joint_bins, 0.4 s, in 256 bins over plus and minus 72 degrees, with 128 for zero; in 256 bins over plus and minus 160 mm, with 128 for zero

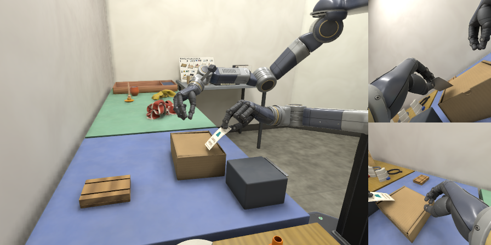R joints 29 48 -41 53 80 -53 -18, 670 -136 136, 3 64 -77, 95 22 22, 7, tips 15 36 125, 24 58 126, 6 58 126, -10 40 66, -21 39 59. L joints 25 33 -93 82 -65 -69 95, 586 39 148, 84 14 -53, -54 3 -84, 0, tips 15 -38 124, 23 -50 125, 6 -52 125, -10 -41 61, -21 -40 55. Torso joints 580. Base. Camera 832 635 374, -18 -93 -32, -98 19 -1

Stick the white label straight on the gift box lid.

128 128 128 128 128 128 128 17 128 128 128 128 128 128 128 128 128 128 128 128 128 128 128 93 141 147 96 132 127 143 0 127 127 128 128 128 128 128 128 128 128 128 128 128 128 128 128 128 128 128
